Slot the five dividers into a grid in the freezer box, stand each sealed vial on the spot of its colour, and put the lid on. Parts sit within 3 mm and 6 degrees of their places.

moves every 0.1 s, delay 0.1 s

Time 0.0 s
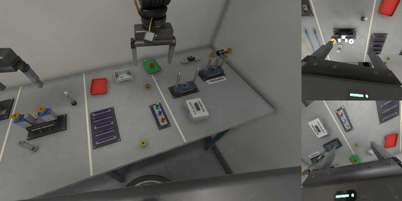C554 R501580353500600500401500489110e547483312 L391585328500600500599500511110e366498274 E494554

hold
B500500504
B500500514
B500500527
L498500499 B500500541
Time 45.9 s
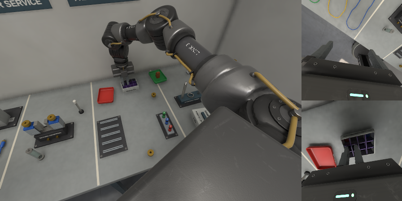C550 R462637399500600500595500532016e510546366 L357586250500600500577500564110e366500191 E460550

R501471496
R504458489
R507453479e522465503
R511456469e526460501
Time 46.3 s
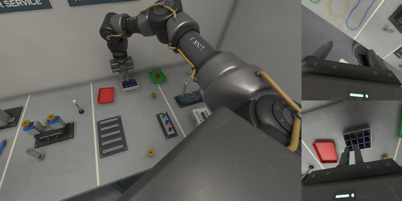C550 R463626397500600500595500532016e513538366 L357586250500600500577500564110e366500191 E460550

R514462461e527458498
R515465456e527462496
R515466455e525467495
R515467454e521467492
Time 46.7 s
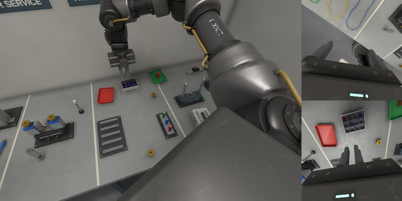C550 R467609382499600501595500532016e525522366 L357586250500600500577500564110e366500191 E460550

R515467455e519469491
R515468456e517468488
R512472462e513470487
R509479471e509478490
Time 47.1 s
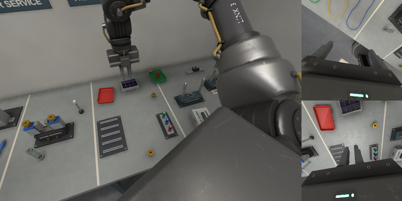C550 R474595364499600501595500532016e533509362 L357586250500600500577500564110e366500191 E460550

R506488482e505489494
R503495492
hold
hold
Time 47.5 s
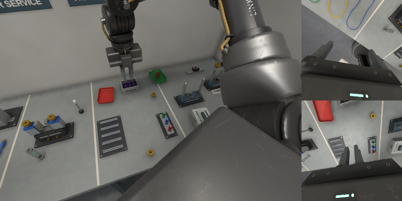C550 R476589355500600501595500532016e536502359 L357586250500600500577500564110e366500191 E460550

hold
B500500499
B499500495
B498500488
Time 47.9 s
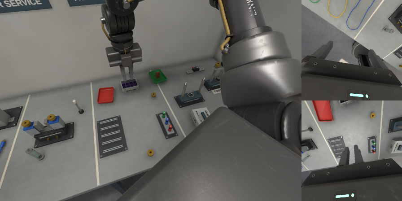C550 R476589355500600500595500532016e536502359 L357586250500600500577500564110e366499191 E460550

B497500481
R501500500 B497500475
L501499501 B496500470
B495500463
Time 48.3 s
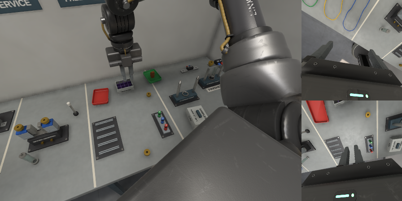C550 R476589355500600500595500532016e536502359 L357586250500600500577500564110e366500191 E460550

R501500500 L501500501 B494500458
B493500453
B492500448
R501500500 B492500442
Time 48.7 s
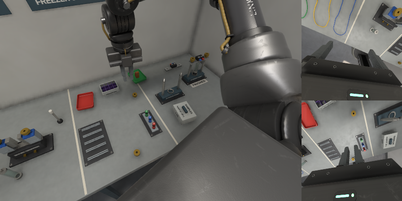C550 R477589355500600500595500532016e536502359 L357586251500600500577500564110e366499191 E460550

B491501438
L500500501 B490501434
B490501430
R502499500500501500500 B490501428
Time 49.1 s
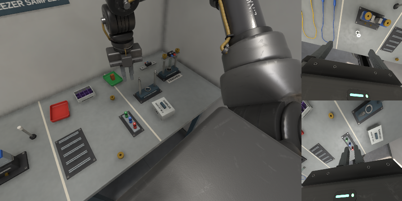C550 R477589355500600500595500532016e537502359 L357586251500600500577500564110e366499191 E460550

B489501424
B489501422
B489501420
B488501417
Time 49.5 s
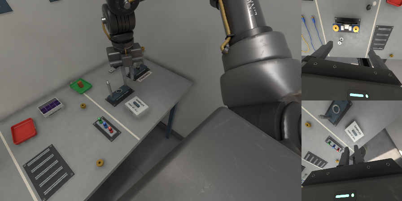C550 R477589355500600500595500531016e537502359 L357586251500600500577500564110e366499192 E460550

B487501416
B487501414
B488501414
B488501415
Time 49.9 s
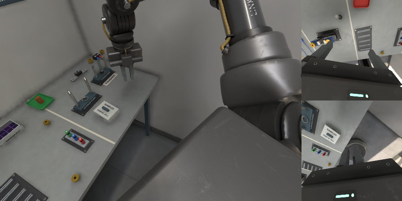C550 R477589355500600500595500531016e537502359 L357586251500600500577500564110e366499192 E460550

B488501416
B488501415
B488501416
L501499500 B488501419
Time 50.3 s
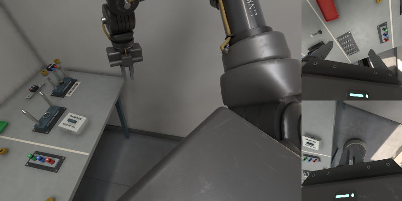C550 R477589355500600500595500531016e537502359 L357586251500600500577500564110e366499192 E460550

B489501421
B489501424
B489501427
B490501430
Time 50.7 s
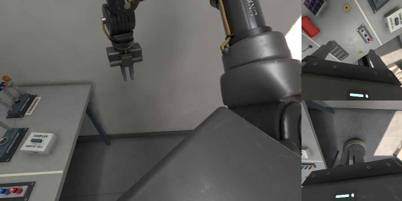C550 R477589355500600500595500531016e537502359 L357586251500600500577500564110e366499192 E460550

R500500499 B491501434
B491501439
B492501443
B493501448
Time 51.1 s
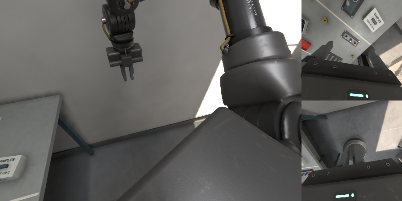C550 R477589355500600500595500531016e536502359 L357586251500600500577500564110e366499192 E460550

L499500499 B493501453
B494501459
L500500499 B495501464
R499499499 B496501469
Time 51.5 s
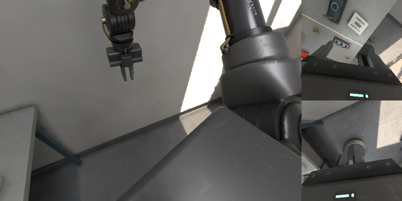C550 R477589355500600500595500531016e536502359 L357586251500600500577500564110e366499192 E460550

L500500499 B497501475
R499500500500499500500 L500500499 B498501482
R498500500 L499500498 B498501488
B499501494
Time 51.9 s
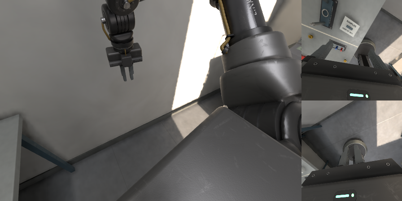C550 R477589355500600500595500532016e536502359 L357586251500600500577500564110e366499191 E460550

hold
hold
hold
hold
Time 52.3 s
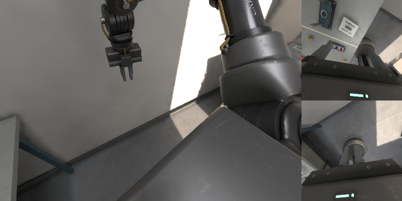C550 R476589355500600500595500532016e536502359 L357586250500600500577500564110e366499191 E460550

R501500500
hold
hold
B500500500
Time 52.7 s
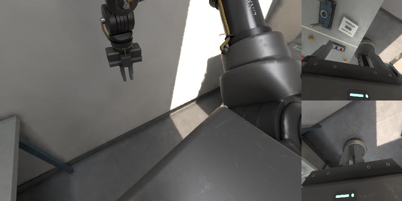C550 R476589355500600500595500532016e536502359 L357586250500600500577500564110e366499191 E460550

E508500
E527498
E555496
E586493
E614491
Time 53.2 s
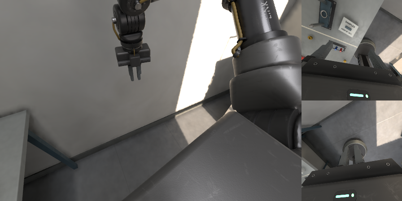C550 R488589357500600500597500523016e548503355 L359586264500600500582500557110e363500204 E465550

E637489
E654488
E664487
E667487
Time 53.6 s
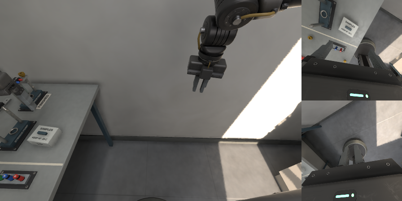C547 R554590344500600500595500470016e604503312 L396587331500600500600500506110e367500277 E496547

E662487
E649488
E630489
E605492
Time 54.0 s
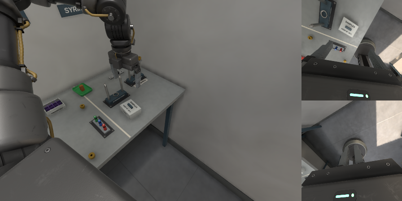C544 R613591281500600500553500415016e631504224 L484588373500600500580500440110e428501351 E537544

E574494
E542497
hold
hold
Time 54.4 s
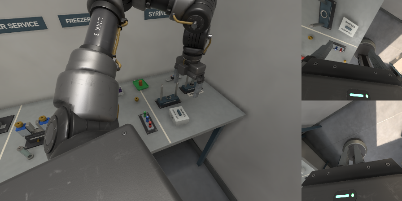C542 R624591235500600500518500402016e619505175 L538589368500600500552500415110e478502368 E559542

hold
hold
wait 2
L492505500500501500460
L482511501500502500460
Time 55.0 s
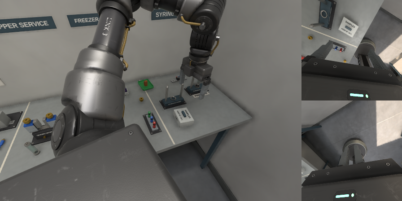C542 R624591232500600500515500401016e618505172 L541589367500600500550500414110e481502369 E560542

L469519501500503500460
L460525502500505500460
L455529502500506500460
L453531502500506500460
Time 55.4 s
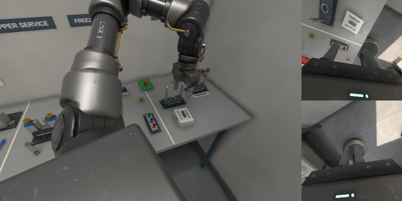C542 R624592232500600500515500401016e618505172 L530596368500600500546500411066e471507372 E560542

L455532501500506500473e461523507
L457534501500507500500
L462537501500506500500
L466540501e472533505
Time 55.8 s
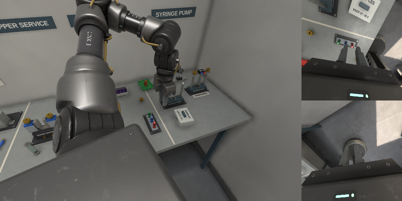C542 R624592232500600500515500401016e618505172 L511610368501600500538500407024e454518376 E560542

L475540501500501501500e487521503
L484536501
L493525501
L498516500
